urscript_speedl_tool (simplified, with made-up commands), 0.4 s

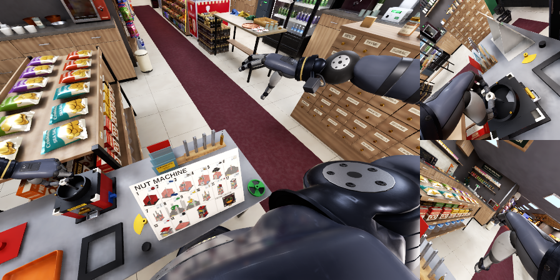R 149 261 456, -45 82 35, -64 -57 52, 96, tips 15 -15 122, 21 108 123, 4 108 124, -13 109 121, -28 107 101. L -561 528 203, 0 100 0, -92 0 -40, 8, tips 18 -31 107, 18 -62 108, 6 -45 63, -10 -43 56, -22 -42 51. Base. Head -27 52. Camera 737, 0 79 61, 100 0 0

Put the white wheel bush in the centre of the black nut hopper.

right: speedl(in_tool([0.000, 0.000, 0.000, 0.00, 0.00, 0.00]), a=5)
right: rq_move(0)
right: set_thumb([0.000, 0.000, 0.000])
right: set_index([0.000, 0.000, 0.000])
right: set_middle([0.000, 0.000, 0.000])
right: set_ring([0.000, 0.000, 0.000])
right: set_little([0.000, 0.000, 0.000])
left: speedl(in_tool([0.000, 0.000, 0.009, 0.00, 0.00, 0.00]), a=5)
left: rq_move(255)
left: set_thumb([0.000, 0.000, 0.000])
left: set_index([0.000, 0.000, 0.000])
left: set_middle([0.000, 0.000, 0.000])
left: set_ring([0.000, 0.000, 0.000])
left: set_little([0.000, 0.000, 0.000])
set_base([0.000, 0.000, 0.000])
set_head([0.00, 0.00])
